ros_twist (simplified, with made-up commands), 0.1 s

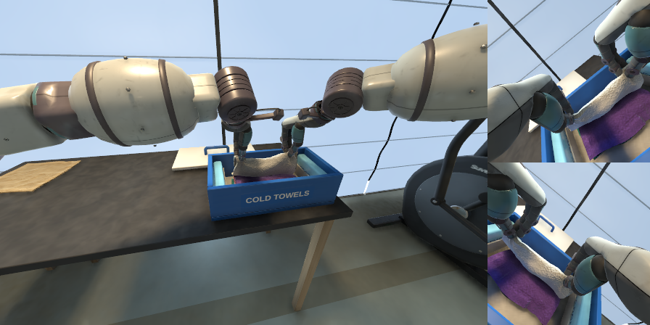R 765 -286 161, 12 0 -99, 98 15 12, 0, tips 21 51 152, 28 71 155, 5 69 154. L 771 -111 162, 13 0 -99, -98 17 -13, 0, tips 21 -51 152, 27 -69 154, 5 -67 154. Base. Head -11 29. Camera 275 -18 408, 86 -17 -48, -20 -98 0

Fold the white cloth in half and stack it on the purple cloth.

right_twist: {linear: {x: -0.040, y: -0.006, z: -0.032}, angular: {x: -0.04, y: 0.17, z: 0.00}}
right_gripper: {position: 0.000}
right_thumb: {thumb_x: 0.000, thumb_y: 0.000, thumb_z: 0.000}
right_index: {index_x: 0.000, index_y: 0.000, index_z: 0.000}
right_middle: {middle_x: 0.000, middle_y: 0.000, middle_z: 0.000}
left_twist: {linear: {x: -0.035, y: -0.003, z: -0.042}, angular: {x: -0.08, y: 0.23, z: 0.00}}
left_gripper: {position: 0.000}
left_thumb: {thumb_x: 0.000, thumb_y: 0.000, thumb_z: 0.000}
left_index: {index_x: 0.000, index_y: 0.000, index_z: 0.000}
left_middle: {middle_x: 0.000, middle_y: 0.000, middle_z: 0.000}
cmd_vel: {linear: {x: 0.000, y: 0.000}, angular: {z: 0.00}}
head: {pan: 0.00, tilt: 0.00}
